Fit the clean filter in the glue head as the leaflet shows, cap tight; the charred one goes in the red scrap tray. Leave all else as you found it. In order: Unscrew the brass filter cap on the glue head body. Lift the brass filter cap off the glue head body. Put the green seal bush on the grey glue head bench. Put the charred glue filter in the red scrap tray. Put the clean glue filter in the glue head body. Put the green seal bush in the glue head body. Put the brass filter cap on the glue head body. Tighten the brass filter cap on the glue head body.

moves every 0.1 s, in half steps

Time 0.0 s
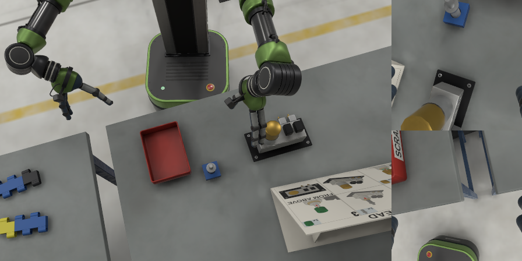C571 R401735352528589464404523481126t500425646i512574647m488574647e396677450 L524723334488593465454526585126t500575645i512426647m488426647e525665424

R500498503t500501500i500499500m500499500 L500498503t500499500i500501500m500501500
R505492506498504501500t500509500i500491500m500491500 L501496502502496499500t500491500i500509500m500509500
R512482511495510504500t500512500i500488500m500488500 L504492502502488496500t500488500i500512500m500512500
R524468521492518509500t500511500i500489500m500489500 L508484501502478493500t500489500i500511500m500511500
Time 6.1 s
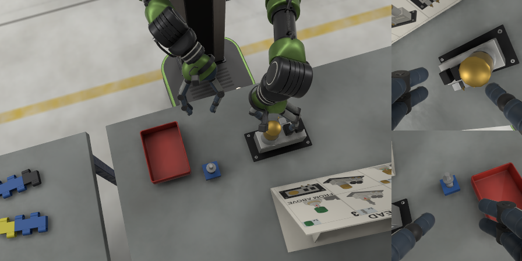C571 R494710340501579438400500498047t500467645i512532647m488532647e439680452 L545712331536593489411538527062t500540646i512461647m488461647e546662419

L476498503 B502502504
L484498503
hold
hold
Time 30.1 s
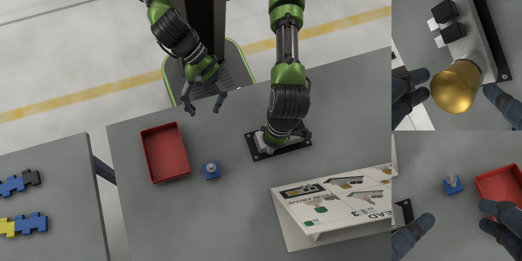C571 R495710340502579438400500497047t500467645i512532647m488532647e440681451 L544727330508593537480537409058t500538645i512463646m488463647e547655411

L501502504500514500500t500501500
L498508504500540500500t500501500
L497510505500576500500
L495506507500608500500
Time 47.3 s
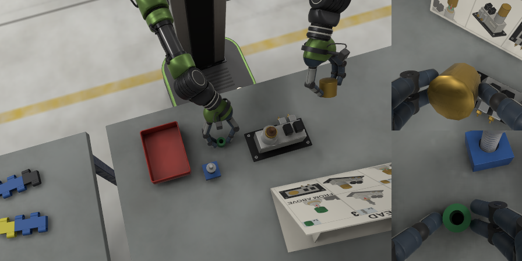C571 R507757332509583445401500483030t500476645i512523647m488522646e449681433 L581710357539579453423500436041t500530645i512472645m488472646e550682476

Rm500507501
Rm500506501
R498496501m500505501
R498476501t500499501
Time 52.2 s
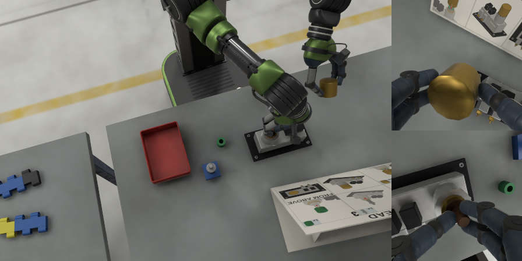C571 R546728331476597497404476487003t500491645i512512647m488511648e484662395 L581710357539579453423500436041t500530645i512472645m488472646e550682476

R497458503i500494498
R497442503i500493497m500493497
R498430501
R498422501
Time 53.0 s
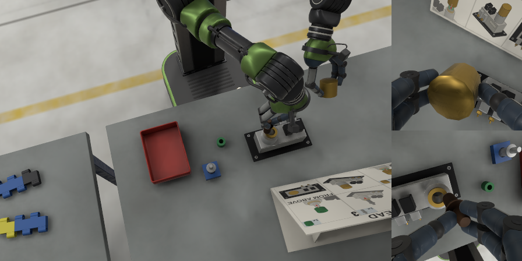C571 R541711331478597492403477487002t500492645i512512647m488511647e478667400 L581710357539579453423500436041t500530645i512472645m488472646e550682476

R363520510463494485500
R359530509463492485500
R362536509461492486500
R363540508461492486500
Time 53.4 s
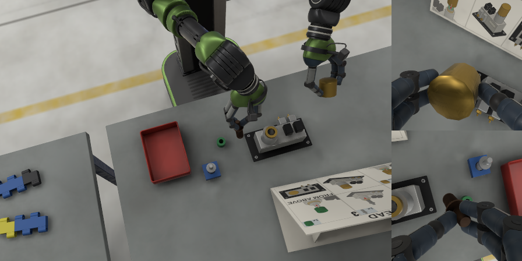C571 R518715331489595470402484487002t500492645i512512647m488511647e460678417 L581710357539579453423500436041t500530645i512472645m488472646e550682476

R366540508461492486500 Lt500467488i500525491m500528489
R365540509461492486500
R365540509461494486500
R363542510461494486500
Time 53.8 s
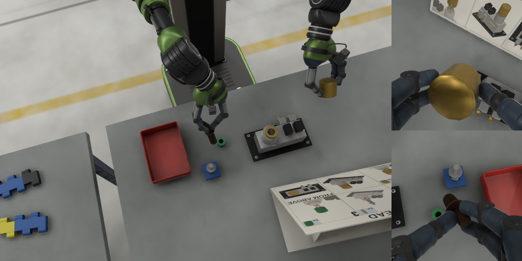C571 R496722331499587451402490485002t500492645i512512647m488511647e447682436 L581710357539579453423500436041t500531645i512473645m488472645e550682476

R363542508461494486500
R363540508460492484500
R366540508460492484500
R366540508460494484500
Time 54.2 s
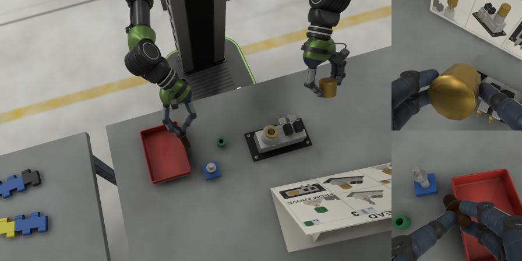C571 R475728332509575434402496482002t500492645i512512647m488511647e445681451 L581710357539579453423500436041t500531645i512473645m488472645e550682476

R379538507464494486500
R397532507470496489500
R426520503478498493500
R457510503
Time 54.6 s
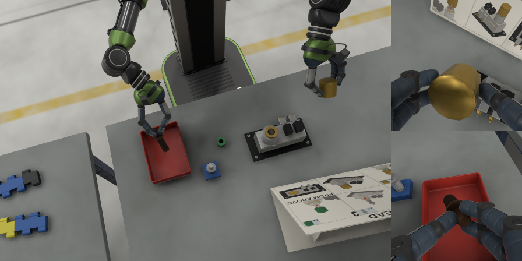C571 R458734332516561423402500479002t500492645i512512647m488511647e450680454 L581710357539579453423500436041t500531645i512473645m488472645e550682476

R480504501494500500500
R494500502
hold
hold
hold
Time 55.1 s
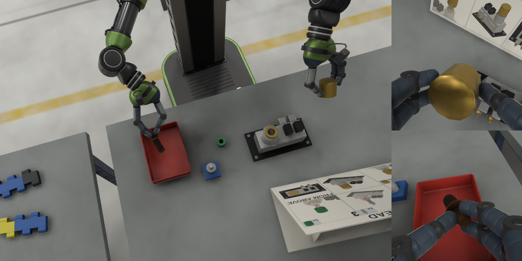C571 R455734332516559421402500479002t500492645i512512647m488511647e450680453 L581710357539579453423500436041t500531645i512473645m488472645e550682476

hold
R501500502
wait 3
R504514499
R507534496497498500500
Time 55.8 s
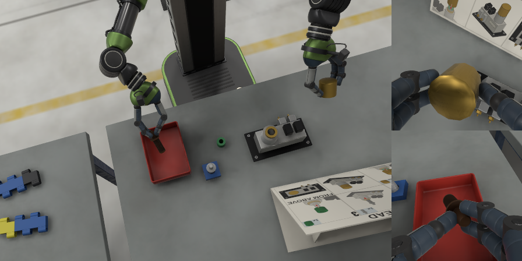C571 R456736332516559421402500479002t500492645i512512647m488511647e450680453 L581710357539579453423500436041t500531645i512473645m488472645e550682476

R508554493
R506564495
R506560498499498498500
R503548500
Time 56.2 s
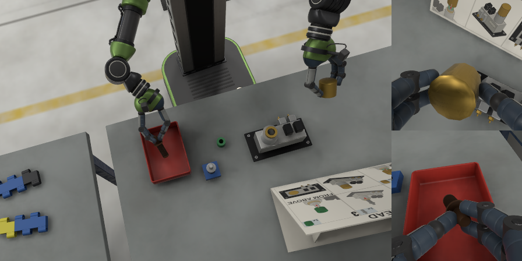C571 R457745330518558421402500478002t500492645i512512647m488511647e449681450 L581710357539579453423500436041t500531645i512473645m488472645e550682476

R501530502
hold
hold
hold
hold
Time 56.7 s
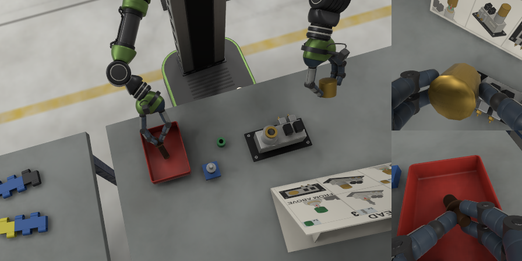C571 R457748330518558421402500478002t500492645i512512647m488511647e449681448 L581710357539579453423500436041t500531645i512473645m488472645e550682476

Rt500500501i500497499m500497499
Rt500499500i500499500m500499500
Rt500499500i500502500m500502500
Rt500498499i500503500m500503500
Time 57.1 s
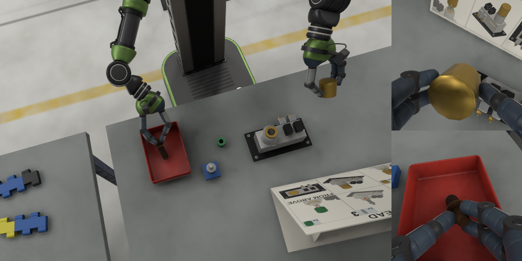C571 R457748330518558421402500478005t500490645i512513647m488512647e449681448 L581710357539579453423500436041t500531645i512473645m488472645e550682476

Rt500497499i500504500m500504500
Rt500492500i500508500m500508500
Rt500488500i500510499m500512499
Ri500507499m500509499
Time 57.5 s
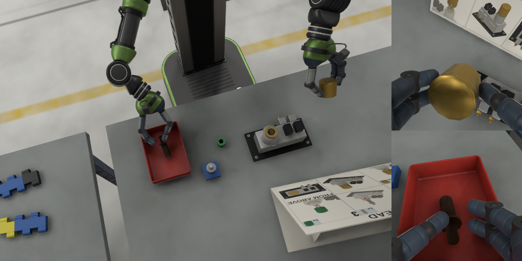C571 R457748330518558421402500478020t500483645i512520647m488519647e449681448 L581710357539579453423500436041t500531645i512473645m488472645e550682476

Rm500504500
Rt500497500i500501500
R498490507
R496474514t500499501
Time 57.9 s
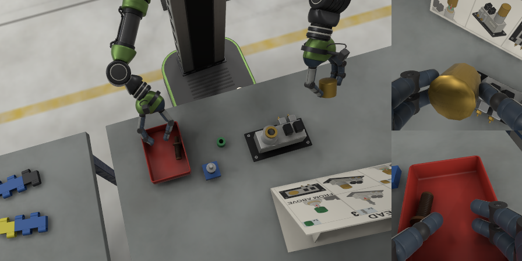C571 R457747331518558421402500478030t500476645i512523647m488523647e449681448 L581710357539579453423500436041t500531645i512473645m488472645e550682476

R504454517507502502500
R522440513517508504500
R540436497527514506500
R555446481533520508500
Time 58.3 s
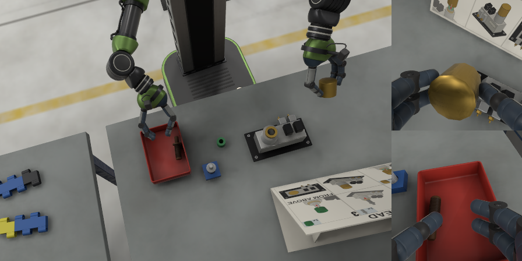C571 R460739332513566426402500482030t500476646i512523647m488523647e449680453 L581710357539579453423500436041t500531645i512473645m488472645e550682476

R563460466538522510500
R568470459539522508500
R570474455540524510500 Lt500466487i500524492m500526490
R570478455542524509500
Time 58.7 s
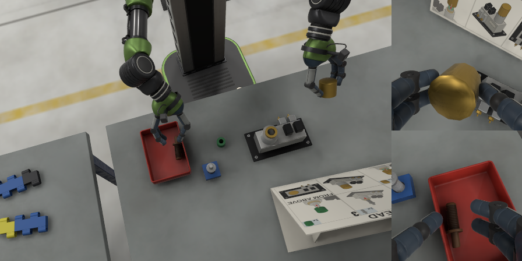C571 R471735326500581441400496494030t500476646i512523647m488523647e446681445 L581710356539579453423500436041t500531645i512473645m488472645e550682476

R570478455542524509500
R570480455542524509500
R570478455542524509500
R570480455542524509500
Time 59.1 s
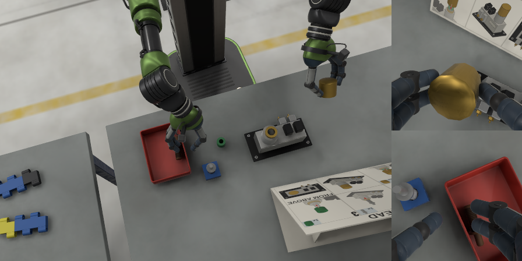C571 R482732319489592462401491506030t500476646i512523647m488523647e449681427 L581710357539579453423500436041t500531645i512473645m488472645e550682476

R570480455542524509500
R570480455542522509500
R568482454542522509500
R567486455540522510500
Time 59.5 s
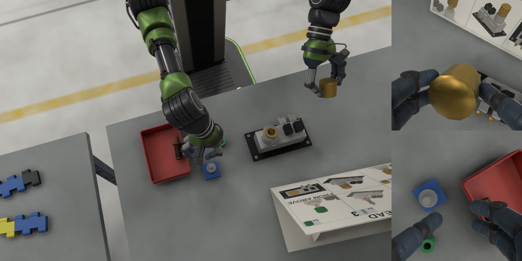C571 R493730311481597487403483515030t500476646i512523647m488523647e457676406 L581710357539579453423500436041t500531645i512473645m488472645e550682476

R561496460536520508500
R549512471529516506500
R534518481520512504500
hold
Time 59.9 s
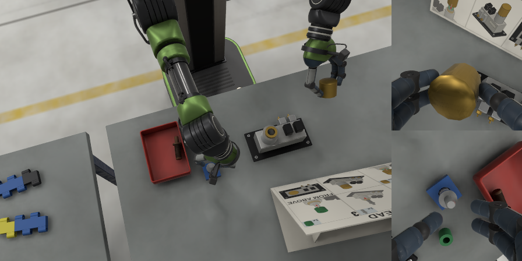C571 R501732307476597504405476521030t500476646i512523647m488523647e465666390 L581710356539579453423500436041t500531645i512473645m488472645e550682476

R506506498
hold
hold
hold
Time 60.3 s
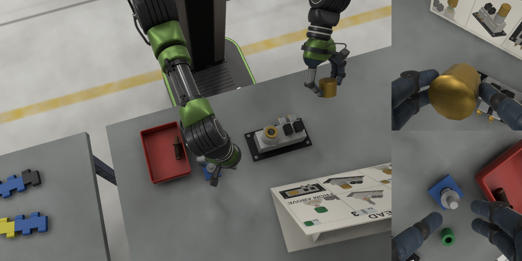C571 R501733307476597505405475521030t500476646i512523647m488523647e466665388 L581710357539579453423500436041t500531645i512473645m488472645e550682476

R498516501
R497534503
R497546503
R497546503
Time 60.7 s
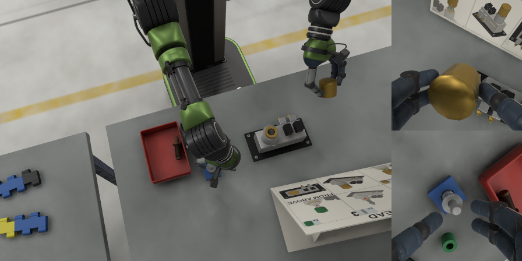C571 R501737307476597505405475521030t500476646i512523647m488523647e466664387 L581710357539579453423500436041t500531645i512473645m488472645e550682476

R497542503
R497536503
R497524503
hold
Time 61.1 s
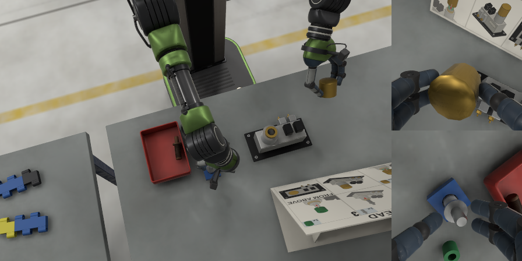C571 R501744306476597505405475521030t500476646i512523647m488523647e467663386 L581710357539579453423500436041t500531645i512473645m488472645e550682476

hold
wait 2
Rt500504501i500497501m500497501
hold
Rt500504501i500497501m500497501
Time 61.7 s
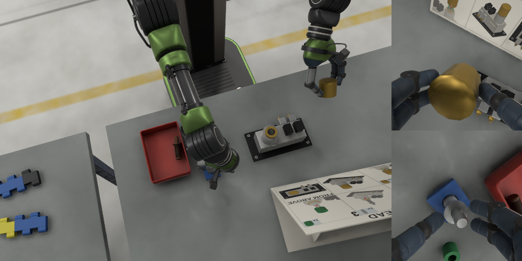C571 R501744307476597505405476521026t500478647i512522647m488522648e467663386 L581710357539579453423500436041t500531645i512473645m488472645e550682476

Rt500506500i500497501m500496501
Rt500506499i500496500m500496500
Rt500507499i500495500m500495500
Rt500507499i500495499m500494499
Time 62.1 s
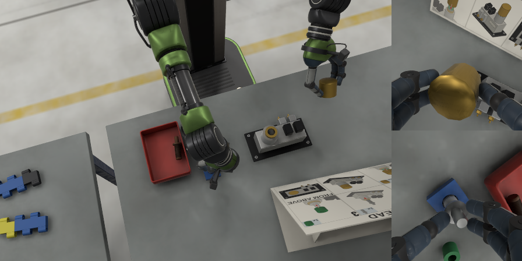C571 R501744307476597505405476521017t500484646i512518648m488518648e467663386 L581710357539579453423500436041t500531645i512473645m488472645e550682476

Rt500507499i500495499m500494499
Rt500505499i500495499m500494499
Rt500505499i500495499
Rt500506498i500495499m500494498
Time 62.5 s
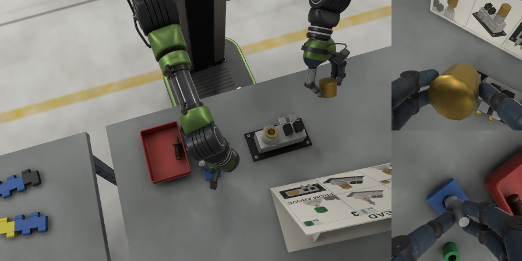C571 R501744307476597505405476521006t500490646i512513647m488513648e467663386 L581710357539579453423500436041t500531645i512473645m488472645e550682476

Rt500508497m500493497
Rt500509496i500495499
Rt500509496m500493497
R500480503i500494499
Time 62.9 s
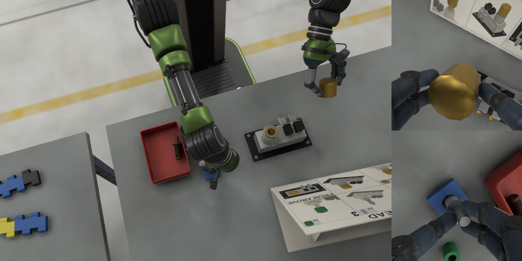C571 R501744307476597505405476521003t500492645i512513648m488511647e467663386 L581710357539579453423500436041t500531645i512473645m488472645e550682476

R500450503t500508496i500493498
R515424511500496500500
R539412524500490500500
R570414540500484500500
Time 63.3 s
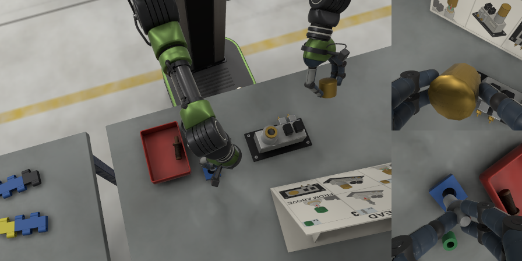C571 R503735308476597504405476520002t500492645i512512648m488511647e467665388 L581710357539579453423500436041t500531645i512473645m488472645e550682476

R594422553500480500500
R608432560500476500500
R613436563502476499500
R615440565502474499500
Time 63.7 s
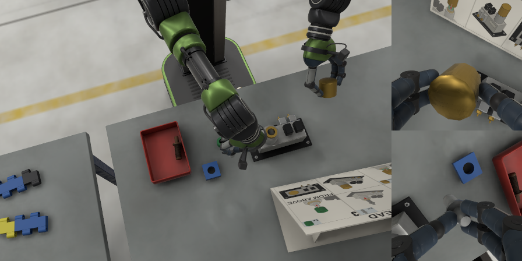C571 R519723316476597501403476508002t500493645i512512648m488511647e472666392 L581710357539579453423500436041t500531645i512473645m488472645e550682476

R615440565502474499500
R613446563500474500500
R605452560500476500500
R590468552502480499500
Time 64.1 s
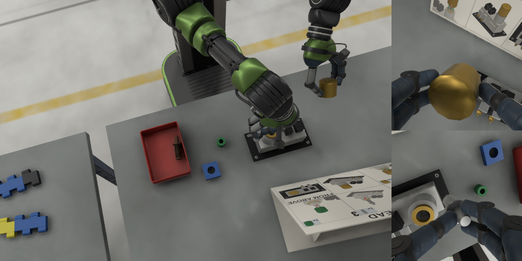C571 R537715326476597498403476494002t500493645i512512648m488511647e480664395 L581710357539579453423500436041t500531645i512473645m488472645e550682476

R567486540502486499500
R542500527502490499500
R522502516
R508500506
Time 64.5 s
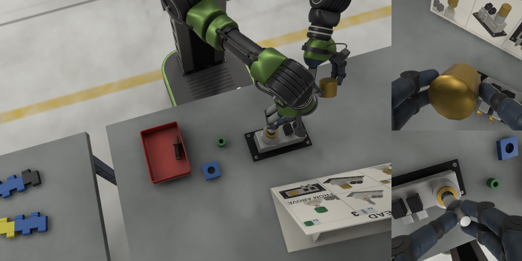C571 R546713331476597497404476487002t500493645i512512648m488511647e484662395 L581710357539579453423500436041t500531645i512473645m488472645e550682476

hold
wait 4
R497498503
hold
hold
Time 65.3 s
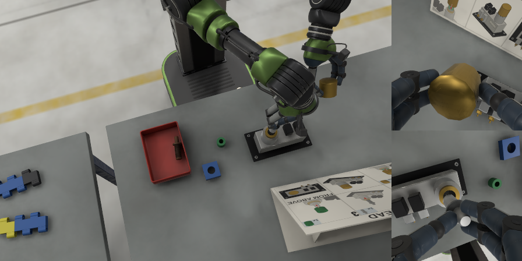C571 R546714331477597497404476487002t500493645i512512648m488511647e485662395 L581710357539579453423500436041t500531645i512473645m488472645e550682476

R494504500
R492510497
R492518497
R494520500
